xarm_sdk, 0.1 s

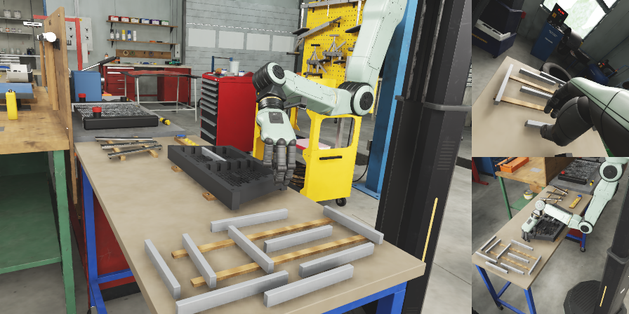R 453 317 108, 1 4 -100, 0 100 4, 24, tips 19 34 148, 30 77 150, 8 78 150, -13 48 80. Base. Camera 667 1161 398, -12 -95 -28, -99 11 5
arm.set_servo_cartesian([453.3, 317.1, 108.2, 177.6, 0.3, -180.0])
arm.set_gripper_position(179)
arm.move_thumb(19.5, 34.3, 148.4)
arm.move_index(30.3, 77.3, 149.9)
arm.move_middle(8.3, 77.9, 149.9)
arm.move_ring(-13.4, 48.1, 79.6)
base.move(0.0, 0.0, 0.0)

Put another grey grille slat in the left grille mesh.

arm.set_servo_cartesian([435.2, 365.9, 95.1, 177.1, 0.3, -171.0])
arm.move_thumb(19.5, 34.4, 148.4)
arm.move_index(30.3, 77.4, 149.9)
arm.move_middle(8.3, 78.1, 149.9)
arm.move_ring(-13.4, 48.1, 79.7)
